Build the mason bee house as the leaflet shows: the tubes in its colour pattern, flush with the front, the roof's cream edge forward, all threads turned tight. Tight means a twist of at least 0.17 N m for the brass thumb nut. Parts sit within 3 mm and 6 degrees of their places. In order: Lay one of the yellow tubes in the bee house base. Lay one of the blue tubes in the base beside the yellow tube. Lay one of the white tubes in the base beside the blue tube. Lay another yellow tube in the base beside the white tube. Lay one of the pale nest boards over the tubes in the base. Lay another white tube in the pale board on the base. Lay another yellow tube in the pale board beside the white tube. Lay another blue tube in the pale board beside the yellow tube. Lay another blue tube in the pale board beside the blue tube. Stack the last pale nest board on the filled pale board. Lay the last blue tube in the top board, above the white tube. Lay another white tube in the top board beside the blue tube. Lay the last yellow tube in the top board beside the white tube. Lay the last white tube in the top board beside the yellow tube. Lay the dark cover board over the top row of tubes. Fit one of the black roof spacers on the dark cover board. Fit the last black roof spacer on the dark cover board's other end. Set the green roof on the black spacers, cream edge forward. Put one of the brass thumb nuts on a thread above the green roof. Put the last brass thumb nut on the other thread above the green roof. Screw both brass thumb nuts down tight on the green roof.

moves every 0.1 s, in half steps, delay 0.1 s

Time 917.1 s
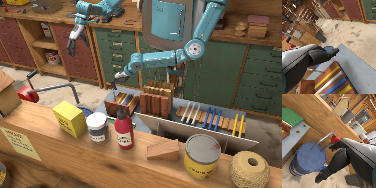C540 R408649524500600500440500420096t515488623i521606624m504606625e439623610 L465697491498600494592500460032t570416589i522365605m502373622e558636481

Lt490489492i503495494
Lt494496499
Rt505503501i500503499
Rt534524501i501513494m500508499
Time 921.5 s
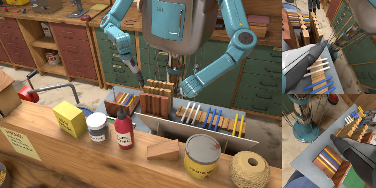C540 R472676489450584518579554471029t555604574i527643597m504653601e452627550 L560675452572550548569444454029t555396574i526357597m505347602e599616450

hold
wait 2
R504506499 L496506501
R511514498 L491514503
R513518496 L488520502502502500500
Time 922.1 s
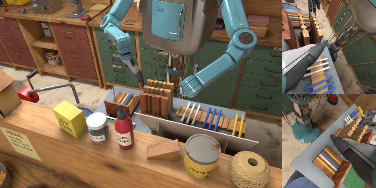C540 R472677489450585518579553471029t555604574i527643597m504653601e453628550 L560676453572550548569444454029t555396574i526357597m505347602e598616450

R513520496 L488520502
R511516496 L487516504
R511512496 L489512504
R511506496 L489506504
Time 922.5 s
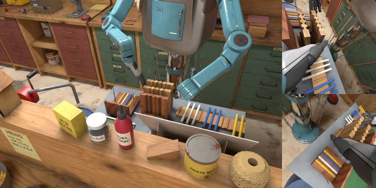C540 R475681488450584518579553471029t555604574i527643597m504653601e455629549 L557680453573550547569444453029t555396574i526357597m505347602e594618451

R513502494 L487502504
R513500494 L487500504
R511500496m501500501 L487500504i500501501
R511500498500500500500m501501500 L489500504
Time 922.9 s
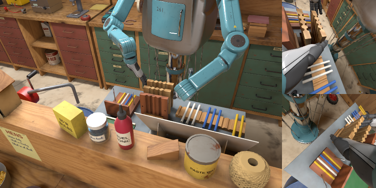C540 R477681487450584518579554471028t555604574i527643597m504650605e456629548 L555680454573550547568444453027t555396574i526359599m505348604e592619452

R509500497m501503497 L489500502m500497497
Rm500506494 L491500503i501497498
Rm500507492 Li501497497m500495495
Rm500508490 Li501496496m500496495
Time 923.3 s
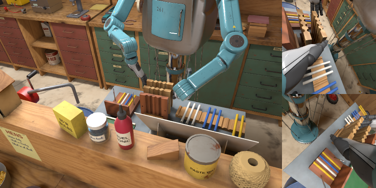C540 R478681486449584519579554471027t555604574i527643597m505648608e457629547 L554681454573549547568444453026t555396574i526360601m504350605e591619452

Rm500509490 Li501496495m500497496
R506496499m499509489 L496496501i502494494
R506482499m499508491 L496482501i502494493m500495493
R507460497m500509488 L494460501i502493492m500494493
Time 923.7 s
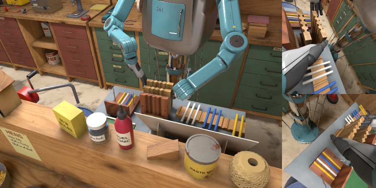C540 R478681487449584519578555471027t555604574i527643597m504649607e457629547 L554680454573549547568443453027t555396574i526359600m504349604e592618451

R507430497m500510487e474466483 L494432501i502495494
R507408497m500511485e459444477 L493410503500498502500i502495493e528464478
R504396499m500512484e463442478 L489396502497498504500i503495493m501496495e529446472
R500392500496500497500m500512483e464442484 L487390506493500505500i503495493e526444476
